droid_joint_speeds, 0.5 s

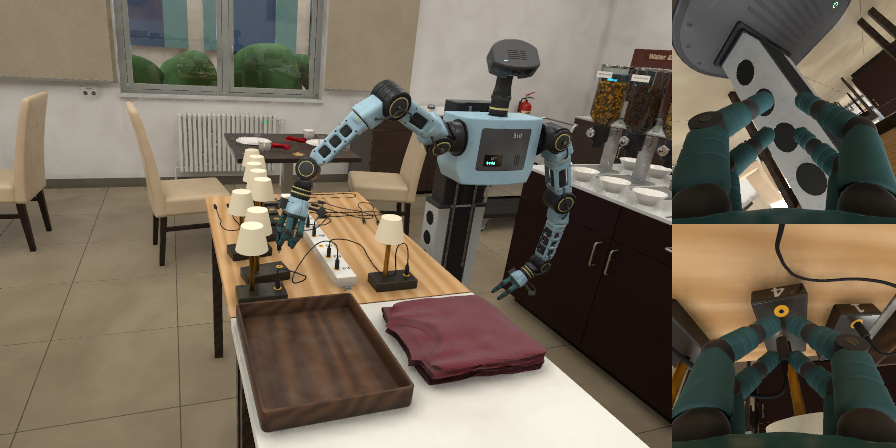R joints -35 131 -71 85 -127 -29 -121, 182 -754 905, 15 -30 -94, 99 7 14, 4, tips 19 -10 131, 19 10 131, -19 11 132, -19 -12 132. L joints -6 33 -98 32 7 51 -146, -26 223 508, -10 -77 -63, 66 -53 53, 17, tips 19 17 131, 19 -17 131, -19 -16 131, -19 17 131. Torso joints 702. Base. Camera 1447 -1061 1465, -88 32 -36, 31 95 7

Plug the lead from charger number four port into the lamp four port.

[0.02, -0.04, 0.01, -0.03, 0.01, 0.03, -0.04, 0.97, 0.000, 0.000, 0.000, 0.000, 0.000, 0.000, 0.000, -0.002, -0.002, 0.000, 0.004, -0.004, 0.00, 0.00, 0.00, 0.00, 0.00, 0.00, 0.00, 0.84, 0.000, 0.000, 0.000, 0.000, 0.000, 0.000, 0.000, 0.000, 0.000, 0.000, 0.000, 0.000, 0.000, 0.000, 0.000, 0.000]
